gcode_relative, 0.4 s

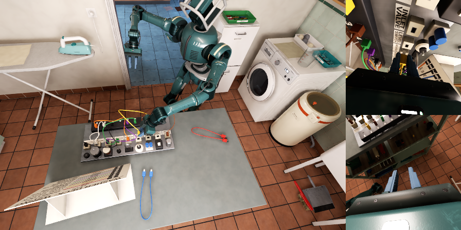R 489 -169 189, 43 43 -79, 69 -72 -1, 28. L 726 252 94, 50 -28 -82, 50 87 0, 17. Base. Camera 924 694 968, -41 -40 -82, -76 65 6

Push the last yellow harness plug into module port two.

T2 G91 G1 X4.9 Y1.0 Z-2.1 A0.0 B0.0 C0.0 S0.0
